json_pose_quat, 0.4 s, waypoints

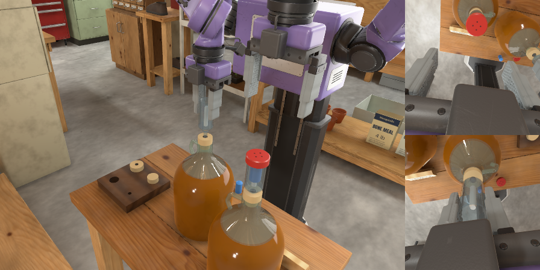R 483 51 364, 0 0 -100, 0 -100 0, 35. L 530 253 479, 0 0 -100, 0 -100 0, 94. Base. Camera 952 490 692, -62 -59 -52, -70 71 2
{"right": {"position": [0.483, 0.051, 0.364], "rotation": [0.000, 1.000, -0.001, -0.002], "gripper": 0.035}, "left": {"position": [0.530, 0.253, 0.479], "rotation": [0.000, -1.000, 0.000, 0.000], "gripper": 0.094}, "base": [0.000, 0.000, 0.000]}

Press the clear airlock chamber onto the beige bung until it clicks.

{"right": {"position": [0.483, 0.051, 0.344], "rotation": [0.002, 1.000, -0.003, 0.000], "gripper": 0.025}}
